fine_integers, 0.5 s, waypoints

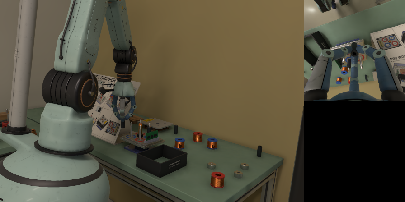R 288 129 148, 1 1 -100, 72 69 2, 13, tips 0 -15 146, 13 7 146, -12 7 146. Base. Camera -478 -728 472, 72 66 -22, 68 -73 5
28763,12947,14759,12331,28856,274,1272,0,-1452,14573,1260,665,14595,-1239,718,14568,0,0,0

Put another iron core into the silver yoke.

33196,7684,17617,11976,28987,141,0,0,-486,14119,-30,-38,13897,42,-17,13861,2,18,0
